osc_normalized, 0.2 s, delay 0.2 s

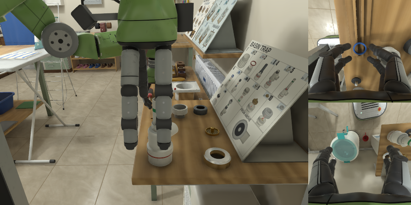R 364 -186 264, 0 0 -100, 14 99 0, 126, tips 18 -74 147, 18 74 147, -18 74 147, -18 -74 147. L 415 316 48, 0 0 -100, 100 -8 0, 41, tips 19 29 147, 18 -29 147, -18 -28 146, -18 29 146. Base. Camera 348 -464 394, 6 91 -40, 100 -8 -3

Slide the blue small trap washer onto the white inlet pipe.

[0.000, 0.000, 0.000, 0.000, 0.000, 0.000, -1.00, 0.000, 0.000, 0.000, 0.000, 0.000, 0.000, 0.000, 0.000, 0.000, 0.000, 0.000, 0.000, -0.001, 0.001, -0.067, 0.000, 0.000, 0.000, 0.52, 0.000, -0.050, 0.000, 0.000, 0.032, 0.000, 0.000, 0.050, 0.000, 0.000, -0.051, 0.000, 0.000, 0.000, 0.000]
